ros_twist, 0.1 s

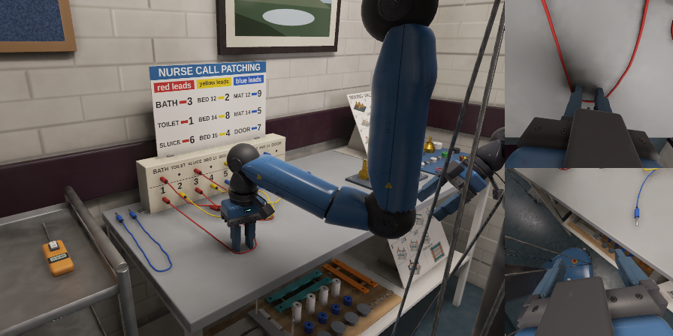R 285 34 882, -6 68 -73, 100 9 0, 94. L 176 491 793, 3 2 -100, 57 -82 0, 26. Base. Camera -560 358 1269, 93 14 -35, 15 -99 0

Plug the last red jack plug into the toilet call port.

right_twist: {linear: {x: 0.000, y: 0.000, z: 0.000}, angular: {x: 0.00, y: 0.00, z: 0.00}}
right_gripper: {position: 0.094}
left_twist: {linear: {x: -0.023, y: 0.003, z: 0.001}, angular: {x: -0.02, y: 0.02, z: -0.06}}
left_gripper: {position: 0.026}
cmd_vel: {linear: {x: 0.000, y: 0.000}, angular: {z: 0.00}}
